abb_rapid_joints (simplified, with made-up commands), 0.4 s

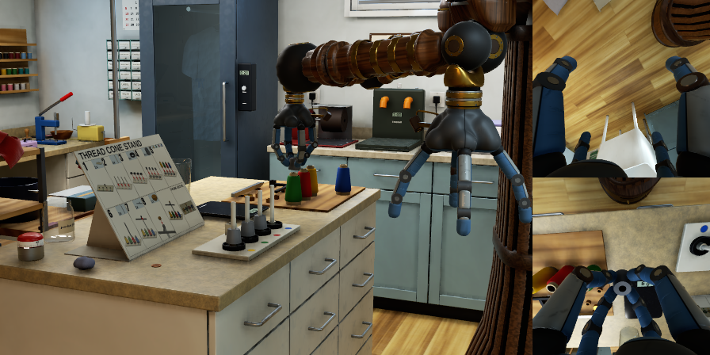R joints 56 78 -92 120 79 -95 35, 581 -230 1031, 0 -1 -100, 88 48 -1, 29, tips 0 -24 179, 27 0 179, 0 24 179, -21 0 178. L joints 27 84 86 119 -87 -96 -55, 150 747 1098, 0 0 -100, 0 -100 0, 195, tips 0 110 179, 110 0 179, 0 -110 179, -110 0 179. Torso joints 404. Base. Camera 248 2052 1376, 18 -97 -17, -98 -18 0
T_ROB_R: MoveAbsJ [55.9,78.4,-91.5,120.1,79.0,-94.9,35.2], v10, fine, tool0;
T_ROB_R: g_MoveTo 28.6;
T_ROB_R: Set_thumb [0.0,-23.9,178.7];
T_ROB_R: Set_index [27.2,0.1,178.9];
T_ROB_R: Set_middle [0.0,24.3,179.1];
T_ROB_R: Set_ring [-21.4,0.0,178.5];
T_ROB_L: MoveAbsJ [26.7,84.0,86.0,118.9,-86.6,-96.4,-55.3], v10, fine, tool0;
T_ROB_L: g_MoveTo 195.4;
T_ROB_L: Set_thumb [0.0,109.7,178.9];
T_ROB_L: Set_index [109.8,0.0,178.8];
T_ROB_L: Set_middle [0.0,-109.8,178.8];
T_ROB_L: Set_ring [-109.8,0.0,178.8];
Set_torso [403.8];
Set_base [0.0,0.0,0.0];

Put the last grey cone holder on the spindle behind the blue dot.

T_ROB_R: MoveAbsJ [40.4,78.2,-89.7,114.0,79.1,-95.0,42.3], v400, fine, tool0;
T_ROB_R: g_MoveTo 14.2;
T_ROB_R: Set_thumb [0.0,-10.9,172.1];
T_ROB_R: Set_index [8.4,0.1,169.2];
T_ROB_R: Set_middle [1.6,5.3,169.1];
T_ROB_R: Set_ring [-5.4,0.7,169.5];
T_ROB_L: MoveAbsJ [26.8,84.0,86.0,118.9,-86.6,-96.5,-55.3], v10, fine, tool0;
Set_base [-0.1,0.0,0.0];
